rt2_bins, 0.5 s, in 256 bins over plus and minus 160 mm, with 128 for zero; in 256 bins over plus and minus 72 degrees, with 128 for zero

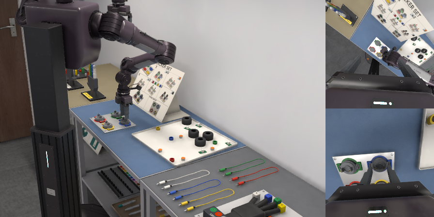R 342 -117 58, 0 0 -100, -57 -82 0, 43. L 440 -49 501, 0 0 -100, 0 -100 0, 110. Base. Camera -1491 -1171 971, 84 38 -38, 41 -91 0

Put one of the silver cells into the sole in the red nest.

0 121 48 147 128 129 174 189 128 127 128 128 128 128 0 128 128 128
